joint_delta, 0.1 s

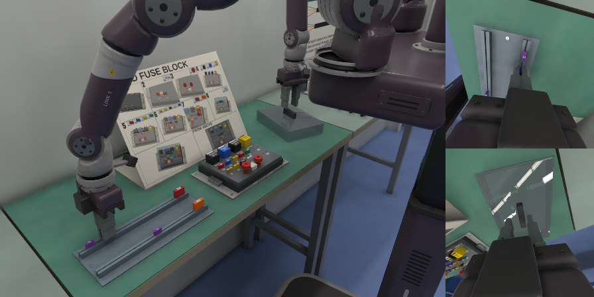R joints 16 55 20 112 -1 -6 15, 345 -269 91, -1 0 -100, -49 -87 0, 32. L joints 39 72 27 55 -1 26 43, 418 478 33, 0 1 -100, 99 -15 0, 4. Torso joints 867. Base. Camera -96 810 554, 48 -72 -49, -83 -56 1

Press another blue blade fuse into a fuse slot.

L500500500500500500501496 B500500500
